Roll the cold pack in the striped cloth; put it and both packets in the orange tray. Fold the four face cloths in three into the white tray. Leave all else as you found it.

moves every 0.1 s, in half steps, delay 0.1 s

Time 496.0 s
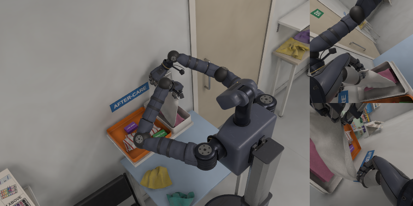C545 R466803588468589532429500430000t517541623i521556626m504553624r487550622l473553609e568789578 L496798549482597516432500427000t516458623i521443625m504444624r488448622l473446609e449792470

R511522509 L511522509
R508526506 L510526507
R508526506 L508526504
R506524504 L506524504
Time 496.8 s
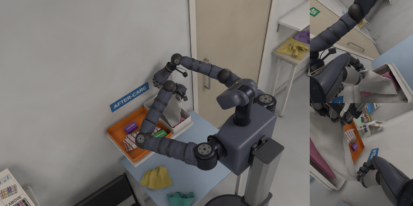C545 R470811591468589532429500429000t517541623i521556626m504553624r487550622l473553609e572796581 L500806552482597516432500427000t516458623i521443625m504444624r488448622l473446609e450796472

R500500500
hold
hold
hold
R498496498 L498494498
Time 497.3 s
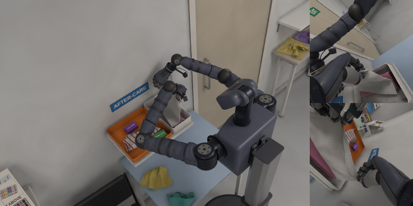C545 R470812591468589532429500429000t517541623i521556626m504553624r487550622l473553609e572796581 L500807552482597516432500427000t516458623i521443625m504444624r488448622l473446609e450796472

R496494496 L494490496
R493492492 L490482493
R491488489 L489476491
R489484487 L489474489
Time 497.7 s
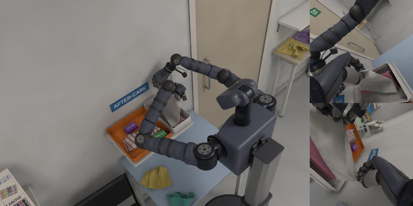C545 R469810590468589532429500429000t517541623i521556626m504553624r487550622l473553609e571795580 L499804551482597516432500427000t516458623i521443625m504444624r488448622l473446609e449795471

R487484487 L487474489
R485484487 L487472489
R483484487 L489474489
R483484487 L489476491
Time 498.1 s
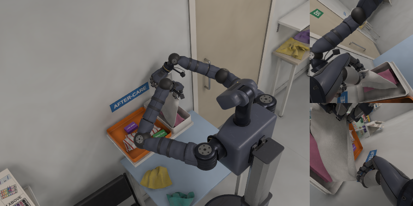C545 R466807587468589532429500429000t517541623i521556626m504553624r487550622l473553609e568793578 L496798549482597516432500427000t516458623i521443625m504444624r488448622l473446609e449793470

R483482485 L489476491
R481482483 L491476491
R481484485 L491478489
R481484485 L491480491
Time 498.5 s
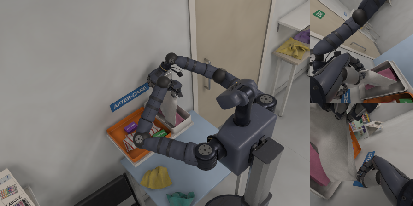C545 R462803583468589532429500429000t517541623i521556626m504553624r487550622l473553609e564790576 L494793547482597516432500427000t516458623i521443625m504444624r488448622l473446609e448790469

R483486487 L492484494
R489490489e490482493 L494488496
R494494494e498488498
R498496498 L500496498
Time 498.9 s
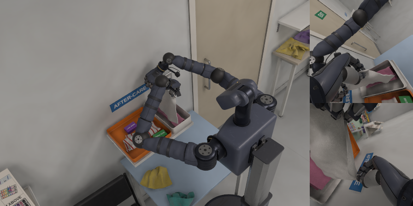C545 R459800581468589532429500429000t517541623i521556626m504553624r487550622l473553609e561786573 L492790546482597516432500427000t516458623i521443625m504444624r487448622l473446609e448788468

hold
hold
L500500500
hold
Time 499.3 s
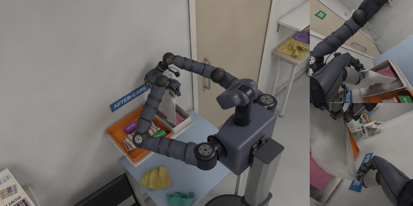C545 R459800581468589532429500429000t517541623i521556626m504553624r487550622l473553609e561786573 L492790546482597516432500427000t516458623i521443625m504444624r487448622l473446609e448788468

hold
hold
hold
hold
